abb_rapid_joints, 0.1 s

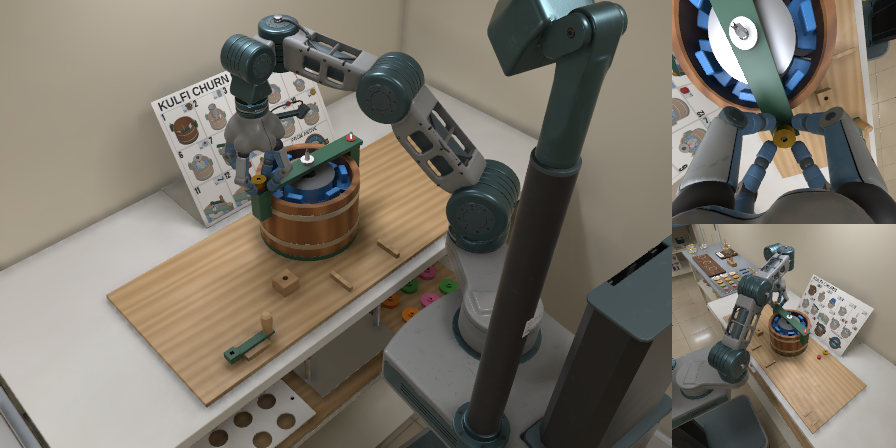R joints 29 -58 38 52 -72 90 -19, 542 187 213, 0 0 -100, -51 86 0, 37, tips 0 -28 157, 28 0 157, 0 28 157, -27 0 157. Torso joints 582. Base. Camera -372 686 1039, 59 -44 -68, -60 -80 0
MoveAbsJ [29.4,-58.3,38.1,51.8,-72.1,89.8,-19.5], vmax, fine, tool0;
g_MoveTo 36.9;
Set_thumb [0.0,-27.9,156.9];
Set_index [27.5,0.0,157.3];
Set_middle [0.0,28.0,156.9];
Set_ring [-27.4,0.0,157.1];
Set_torso [582.4];
Set_base [0.0,0.0,0.0];

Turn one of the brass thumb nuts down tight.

MoveAbsJ [29.5,-58.6,37.9,52.2,-70.5,89.9,-50.3], vmax, fine, tool0;
g_MoveTo 36.8;
Set_thumb [0.0,-27.4,156.8];
Set_index [27.6,0.0,157.3];
Set_middle [0.0,27.5,156.8];
